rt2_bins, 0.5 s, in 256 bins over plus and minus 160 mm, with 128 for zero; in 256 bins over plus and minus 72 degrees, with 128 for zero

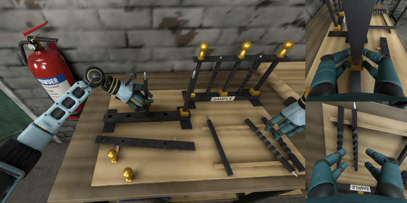R 378 -471 117, -1 0 -100, -20 98 0, 44, tips 19 -30 131, 19 30 131, -19 30 131, -19 -30 131. L 529 -3 141, 2 -83 -56, -100 -2 0, 10, tips 19 15 129, 19 -11 128, -19 -23 131, -19 23 131. Base. Head -3 46. Camera 134 -5 550, 69 -3 -72, -4 -100 0

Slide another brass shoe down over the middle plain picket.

0 128 128 128 128 128 128 155 128 128 128 128 128 128 128 128 128 128 128 128 128 128 92 128 128 128 228 128 129 128 128 128 128 128 127 129 128 128 128 128 128 128 128 128
